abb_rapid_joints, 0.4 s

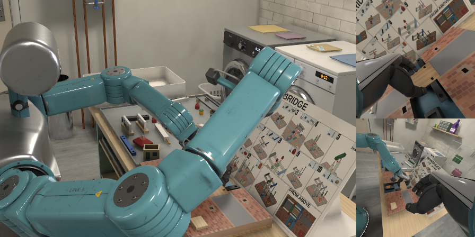R joints 139 57 -91 77 133 -90 -6, 506 -276 294, -26 27 -93, 71 70 1, 38, tips 15 20 124, 21 74 126, 4 73 125. L joints 112 7 -95 87 62 -79 85, 589 -41 38, -3 -3 -100, -100 0 3, 51, tips 15 -13 124, 21 -78 125, 4 -79 125. Torso joints 178. Base. Camera 110 -966 673, 35 85 -39, 93 -37 1
T_ROB_R: MoveAbsJ [138.5,57.1,-90.6,76.6,133.0,-89.8,-5.8], vmax, fine, tool0;
T_ROB_R: g_MoveTo 38.0;
T_ROB_R: Set_thumb [15.3,20.2,124.5];
T_ROB_R: Set_index [21.2,73.6,125.8];
T_ROB_R: Set_middle [3.8,72.8,125.0];
T_ROB_L: MoveAbsJ [112.0,6.9,-95.2,87.0,62.4,-79.3,85.0], vmax, fine, tool0;
T_ROB_L: g_MoveTo 50.6;
T_ROB_L: Set_thumb [15.0,-13.2,124.4];
T_ROB_L: Set_index [20.9,-78.4,125.3];
T_ROB_L: Set_middle [4.0,-79.1,125.0];
Set_torso [177.5];
Set_base [0.0,0.0,0.0];

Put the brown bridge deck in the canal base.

T_ROB_R: Set_thumb [15.3,19.5,124.5];
T_ROB_R: Set_index [21.2,74.2,125.8];
T_ROB_R: Set_middle [3.8,72.8,124.9];
T_ROB_L: MoveAbsJ [111.9,6.9,-95.3,87.0,62.3,-79.2,85.0], vmax, fine, tool0;
T_ROB_L: g_MoveTo 60.1;
T_ROB_L: Set_thumb [15.1,-7.8,124.4];
T_ROB_L: Set_index [21.0,-84.0,125.3];
T_ROB_L: Set_middle [3.9,-84.5,125.2];
